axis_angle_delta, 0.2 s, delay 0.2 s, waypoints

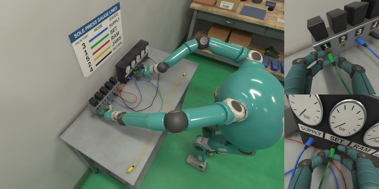R 740 106 53, 83 14 -53, 33 -90 27, 11, tips 0 -12 146, 12 22 146, -12 9 143. L 704 506 54, 83 -11 -55, -29 -92 -26, 12, tips 0 13 146, 12 -23 146, -12 -9 144. Base. Camera 183 844 945, 35 -51 -78, -82 -57 1

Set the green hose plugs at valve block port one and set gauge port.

right position: 0.7 0.0 -0.1; rotation: -0.41 0.49 -0.77 0.7; gripper: 0.0; thumb: 0.0 1.4 -0.6; index: 0.0 0.0 0.0; middle: 0.0 -1.9 -1.0
left position: 0.8 0.0 0.0; rotation: 0.02 -0.24 0.97 0.5; gripper: 0.0; thumb: 0.0 -1.3 -0.5; index: 0.0 0.0 0.0; middle: 0.0 2.1 -1.1
base: 0.0 0.1 0.0
